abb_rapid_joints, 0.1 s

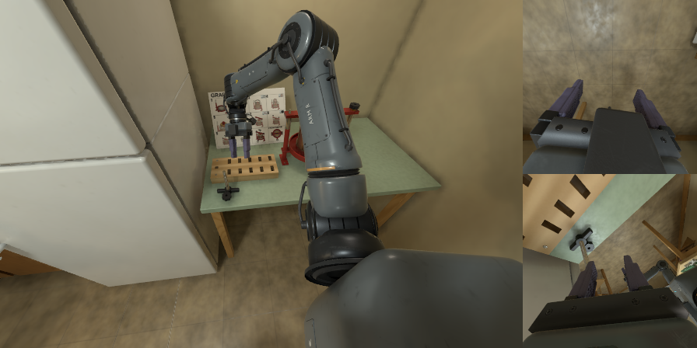R joints -12 135 -41 87 -30 80 33, 292 -607 925, -9 55 -83, -92 27 27, 50. L joints -11 -4 -8 118 -17 -108 23, 350 159 612, 0 0 -100, 0 -100 0, 94. Torso joints 316. Base. Head -85 46. Camera 166 -80 1371, 5 -69 -72, -100 -8 0
T_ROB_R: MoveAbsJ [-12.5,135.1,-41.5,86.8,-30.0,80.0,33.2], vmax, fine, tool0;
T_ROB_R: g_MoveTo 49.6;
T_ROB_L: MoveAbsJ [-11.3,-3.6,-8.4,118.2,-16.6,-108.2,23.3], vmax, fine, tool0;
T_ROB_L: g_MoveTo 94.0;
Set_torso [316.4];
Set_base [0.0,0.0,0.0];
Set_head [-85.5,46.1];

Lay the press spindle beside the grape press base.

T_ROB_R: MoveAbsJ [-14.5,134.8,-38.6,85.8,-26.4,81.6,29.3], vmax, fine, tool0;
Set_head [-85.3,46.1];
